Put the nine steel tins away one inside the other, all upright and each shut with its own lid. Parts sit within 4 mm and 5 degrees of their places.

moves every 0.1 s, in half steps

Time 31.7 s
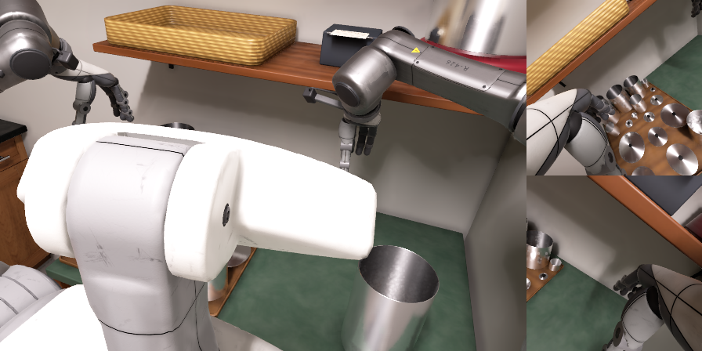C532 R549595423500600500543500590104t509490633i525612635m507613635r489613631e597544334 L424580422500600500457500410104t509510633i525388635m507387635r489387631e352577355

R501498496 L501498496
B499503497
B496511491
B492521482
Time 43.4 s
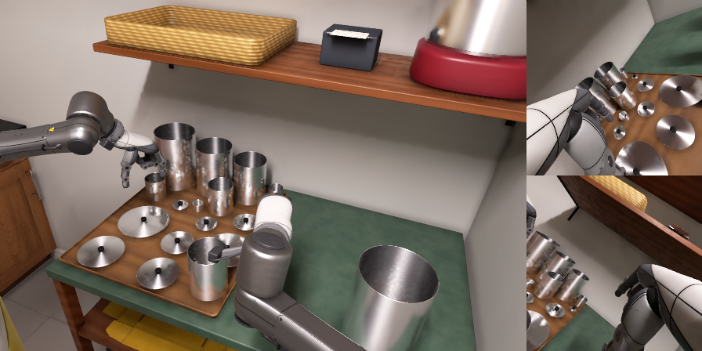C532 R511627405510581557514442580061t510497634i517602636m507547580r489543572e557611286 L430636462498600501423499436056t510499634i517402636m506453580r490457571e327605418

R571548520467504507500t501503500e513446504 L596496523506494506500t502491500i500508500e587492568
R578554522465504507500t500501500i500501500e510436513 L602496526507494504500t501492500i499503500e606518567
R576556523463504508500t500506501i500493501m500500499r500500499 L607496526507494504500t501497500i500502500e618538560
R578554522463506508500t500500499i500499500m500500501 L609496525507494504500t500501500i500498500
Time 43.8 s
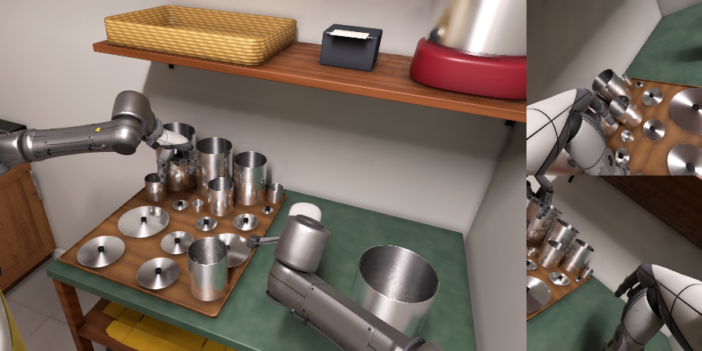C532 R527640410506594535519465592055t510501635i517599636m507547580r489543571e559600289 L451636468493600504426498433045t512491634i516407636m506453580r490457571e347606431

R578552522462506507500t500502500i500498500m500500501 L610496523507494504500t500493500i501507500m500500499r500500499
R578556522463504505500t500511500i500491500m500500498r500500498 L612496522508494503500t500501500i500499500m501500500r499500500
R568550520467504507500t500499500i500502499m500500499r500500501 L612496525508494503500t500500499i500500499m500500501
R558540516473504504500r500500501 L610498523508494506500t500501500m500500501r500500501
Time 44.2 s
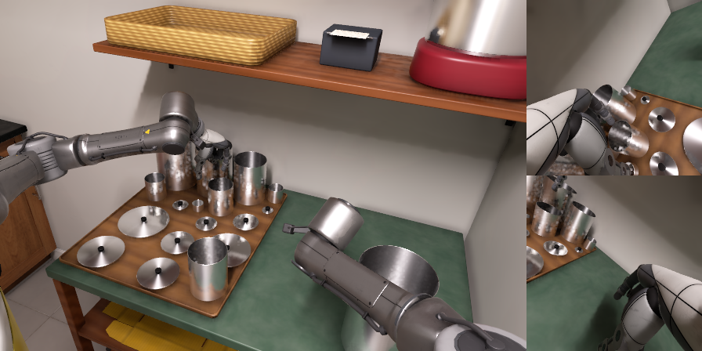C532 R542652414501600510523490597051t511504634i516597636m507547579r489543571e557590297 L474636474489599508429498429044t512491634i516408635m507453580r489457571e374612438

R542528512480502503500t499494499m500500501 L610496523508494506500
R530520507484502501500 L610496523507494504500
R517512503m500500501 L609496525508494503500
L609496528510496504500
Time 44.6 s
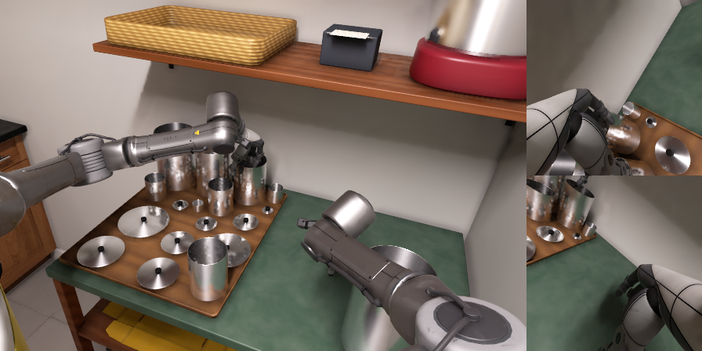C532 R548656415500600500524500597057t510501634i516601635m507547580r489543571e554586303 L496636480484598511432498426043t512490634i516408635m507453581r489457571e400612439

L602498535510496504500
L589498544507494504500
L568498549506494503500
L545496546507496501500
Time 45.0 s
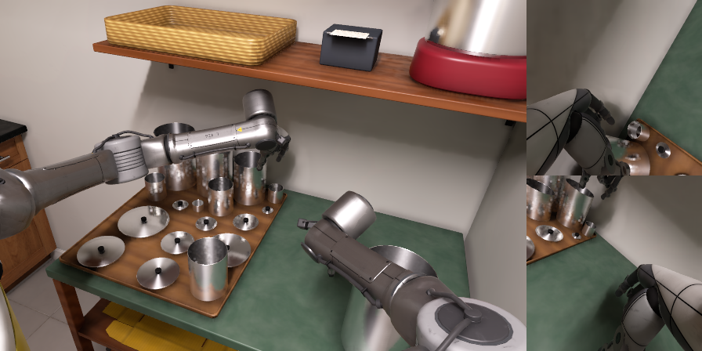C532 R548656415500600501524499597057t510501634i516601635m507547580r489543571e554587303 L513636490480597514436497424043t512490634i516408635m507453581r489457571e423608436

L528498540
L517500534506500500500
L515514535504498501500
L521534547506496503500
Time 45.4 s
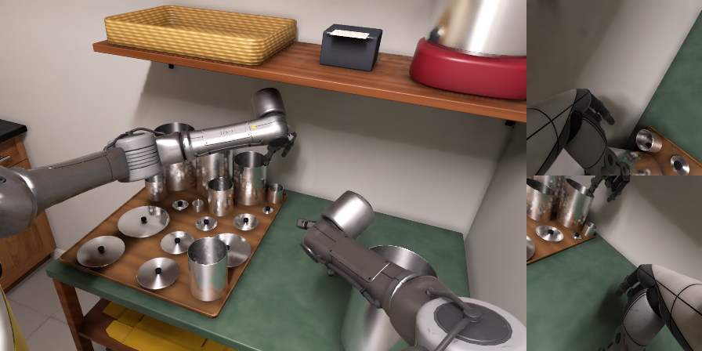C532 R548656415501600501524499597057t510501634i516601635m507547580r489543571e554587303 L517638499478596516437498422043t512490634i516408635m507453581r489457571e432604433

L521562544507496504500
L513584527507496504500
L504592510507496504500
L500582500508496503500
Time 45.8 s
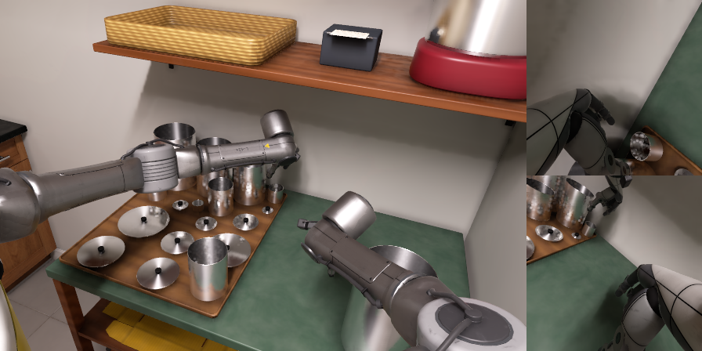C532 R548656415500600501524499597057t510501634i516601635m507547580r489543571e554587303 L520654505474595518439499420043t512490634i516408635m507453581r489457571e442607426

L497564494507496501500
L497546491
L499524493
L497510494501500501500
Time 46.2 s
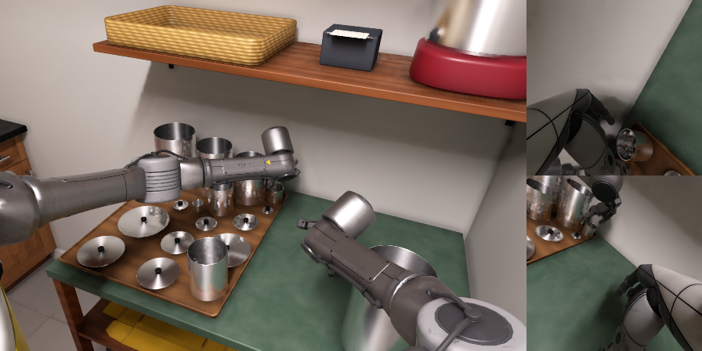C532 R548656415500600501524499597057t510501634i516601635m507547580r489543571e554587303 L520663505473594520441500419043t512490634i516408635m507453581r489457571e445612423

hold
hold
hold
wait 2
L493498493
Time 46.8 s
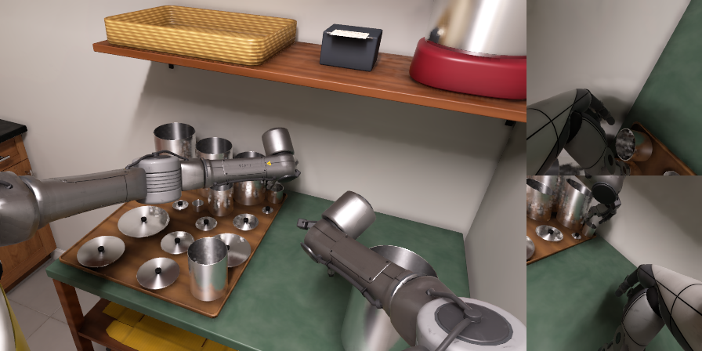C532 R548656415500600501524499597057t510501634i516601635m507547580r489543571e554587303 L520663505472594520441500419043t512490634i516408635m507453581r489457571e445612423

Le503496500
hold
hold
hold
L497506494
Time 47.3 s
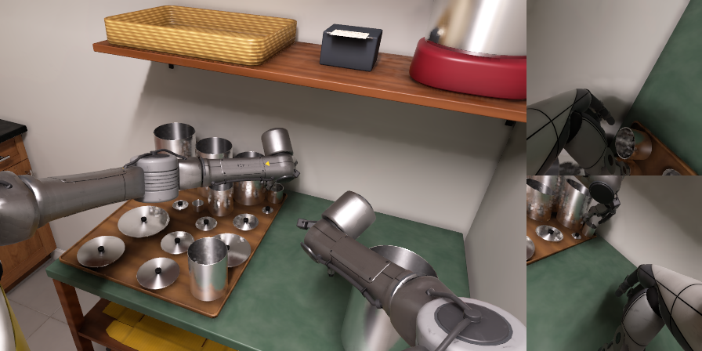C532 R548656415500600501524499597057t510501634i516601635m507547580r489543571e554587303 L519663505472594520441500419043t512490634i516408635m507453581r489457571e444612424

L497518494
L496524496
L497524494
L496520493
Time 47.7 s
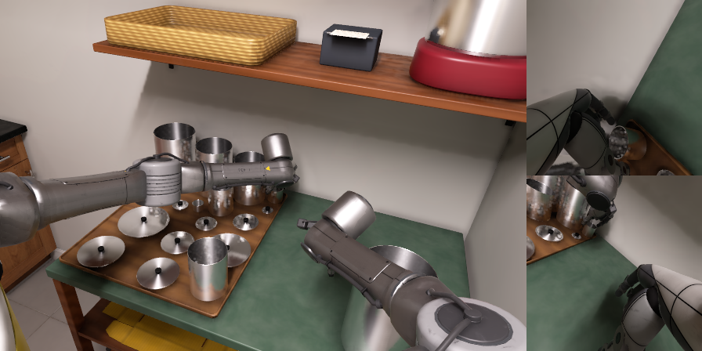C532 R548656415500600501524499597057t510501634i516601635m507547580r489543571e554587303 L519668505472594520441500419043t512490634i516408635m507453581r489457571e446613422

L496512493
L494504494
hold
hold
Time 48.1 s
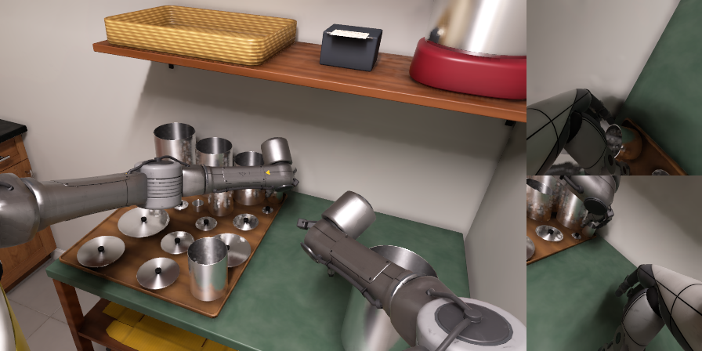C532 R548656415500600501524499597057t510501634i516601635m507547580r489543571e554587303 L519670505472594520441500419043t512490634i516408635m507453581r489457571e446614422

hold
Li500505501
Lt501498500i500506501
Li500505500
Li499504500
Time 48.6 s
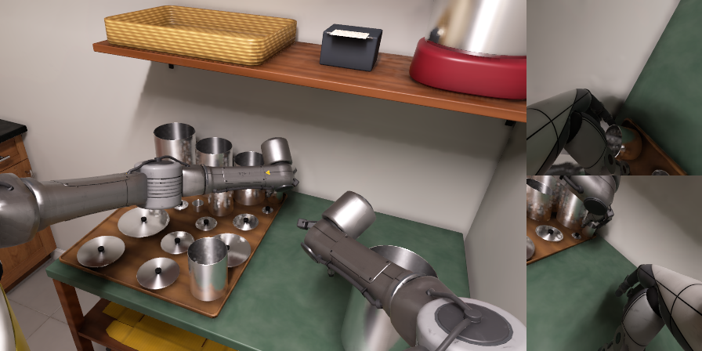C532 R548656415500600501524499597057t510501634i516601635m507547580r489543571e554587303 L519670505472594520441500419038t512488634i516414636m507453581r489457571e446614422

Lt500499500i499505500
Lt500499500i500505500
Lt500498500i500506500
Lt500498500i500506500
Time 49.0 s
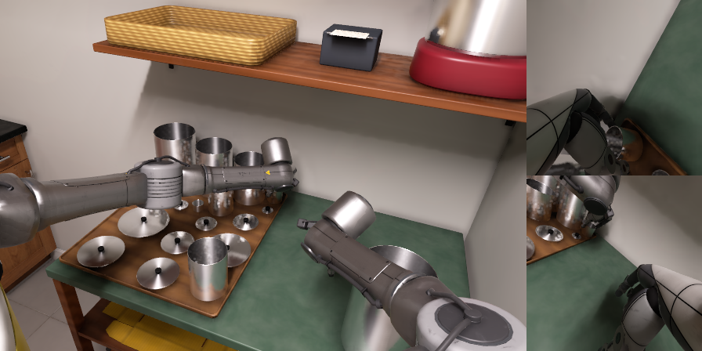C532 R548656415500600501524499597057t510501634i516601635m507547580r489543571e554587303 L519670505472594520441500419034t512487634i516420636m507453581r489457571e446614422

Lt500497500i500506500
Lt500497500i500507500
Li501505499
Lt501489499i502512497m500500497r500500498
